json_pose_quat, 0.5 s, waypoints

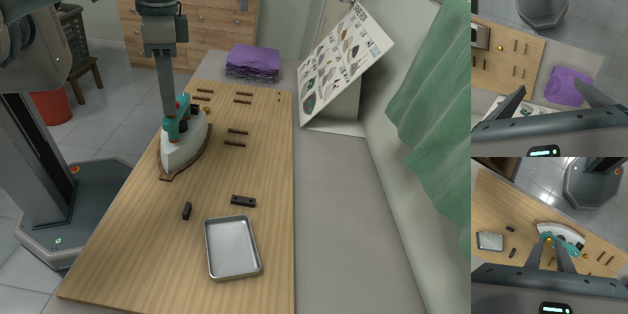R 407 -418 169, 0 0 -100, 8 100 0, 30. L 660 -14 263, 0 0 -100, 0 100 0, 128. Base. Camera 394 -882 448, 24 69 -68, 96 -28 6
{"right": {"position": [0.407, -0.418, 0.169], "rotation": [0.000, -0.040, -0.999, -0.002], "gripper": 0.030}, "left": {"position": [0.660, -0.014, 0.263], "rotation": [0.001, 0.000, -1.000, -0.001], "gripper": 0.128}, "base": [0.000, 0.000, 0.000]}

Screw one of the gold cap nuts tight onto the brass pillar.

{"right": {"position": [0.407, -0.419, 0.168], "rotation": [0.000, 0.543, -0.840, 0.001]}, "left": {"rotation": [0.002, 0.000, -1.000, -0.001]}}
